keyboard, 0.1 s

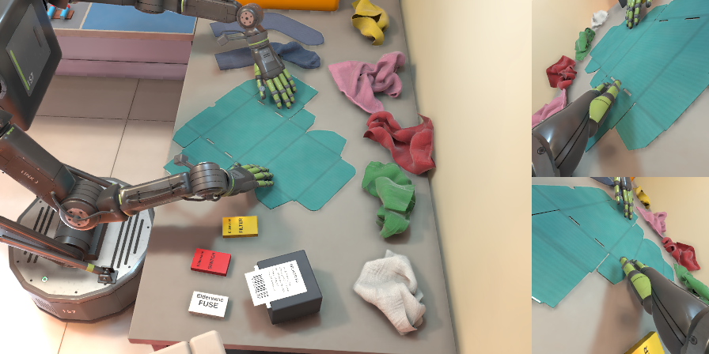R -69 1102 774, 1 100 -1, 62 1 78, 30, tips 56 104 75, 27 143 97, 4 153 102, -18 145 97, -39 121 88. L 2 1103 1171, 0 100 3, -53 -3 85, 32, tips 56 -104 74, 26 -144 96, 2 -157 98, -18 -145 97, -40 -123 85. Base. Camera 1853, 0 79 61, 100 0 0

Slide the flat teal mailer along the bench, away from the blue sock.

R> a5 s3 x15 L> a17 s1 x4 middle 0 1 1
